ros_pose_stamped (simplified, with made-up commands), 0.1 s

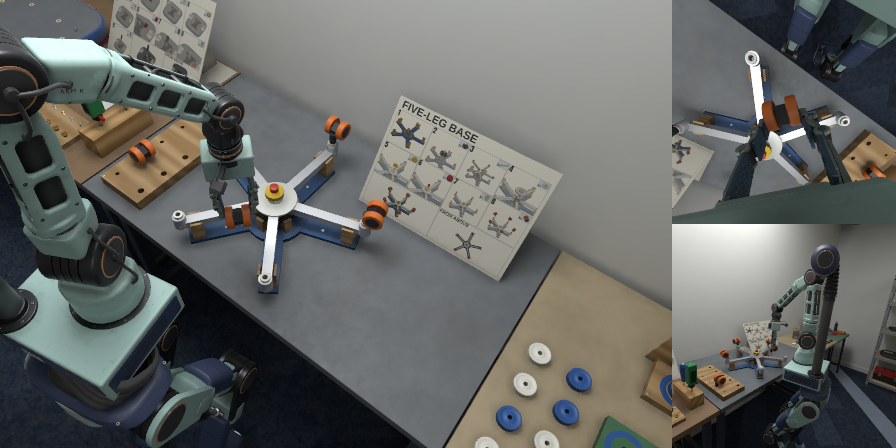R 314 -106 213, 2 2 -100, -60 80 1, 52. Base. Camera -228 -565 1091, 55 23 -80, 43 -90 4
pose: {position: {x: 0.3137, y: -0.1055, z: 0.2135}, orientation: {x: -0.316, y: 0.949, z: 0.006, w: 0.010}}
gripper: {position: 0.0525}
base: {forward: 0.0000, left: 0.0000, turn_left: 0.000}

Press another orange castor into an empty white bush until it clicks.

pose: {position: {x: 0.2807, y: -0.1704, z: 0.2120}, orientation: {x: -0.262, y: 0.965, z: -0.001, w: 0.004}}
gripper: {position: 0.0427}
base: {forward: 0.0000, left: 0.0001, turn_left: 0.000}
